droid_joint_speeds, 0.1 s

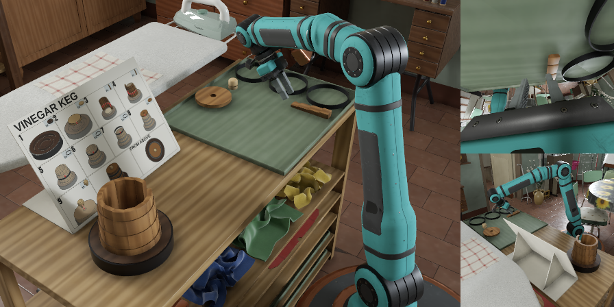R joints 24 15 95 -18 101 146, 597 -307 74, -59 -7 -81, 19 -98 -5, 35. Camera -172 965 938, 49 -63 -60, -79 -62 0

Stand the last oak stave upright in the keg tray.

[0.09, 0.08, -0.09, 0.01, 0.05, 0.05, 0.68]
